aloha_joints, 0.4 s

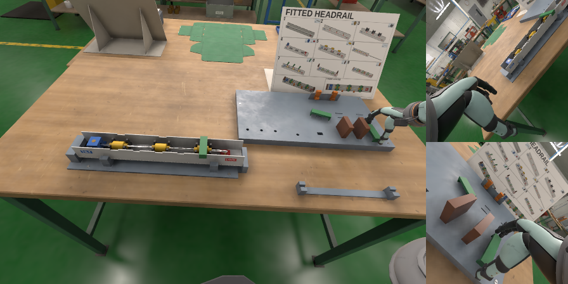R joints 52 110 -84 82 131 -23 -3, 406 -672 20, 0 0 -100, 94 -34 0, 75, tips 13 -4 104, 20 83 105, 6 83 105. L joints 55 113 -50 127 110 -47 25, 423 337 132, 0 0 -100, -91 42 0, 48, tips 13 2 104, 12 -80 105, 5 -36 62. Torso joints 229. Base. Head -18 42. Camera 145 -27 465, 61 -23 -76, -30 -95 4
[0.964, 1.966, -0.869, 2.223, 1.920, -0.812, 0.434, 0.59, 0.013, 0.002, 0.104, 0.012, -0.080, 0.105, 0.005, -0.036, 0.062, 0.913, 1.919, -1.469, 1.429, 2.289, -0.398, -0.052, 0.93, 0.013, -0.004, 0.104, 0.020, 0.083, 0.105, 0.006, 0.083, 0.105, 0.229, 0.000, 0.000, 0.000, -0.313, 0.729]

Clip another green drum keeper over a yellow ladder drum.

[0.964, 1.966, -0.869, 2.223, 1.920, -0.812, 0.434, 0.59, 0.013, 0.002, 0.104, 0.013, -0.080, 0.104, 0.005, -0.036, 0.061, 0.909, 1.913, -1.471, 1.426, 2.291, -0.392, -0.059, 0.81, 0.013, 0.002, 0.104, 0.020, 0.078, 0.105, 0.006, 0.078, 0.105, 0.229, 0.000, 0.000, 0.000, -0.313, 0.729]
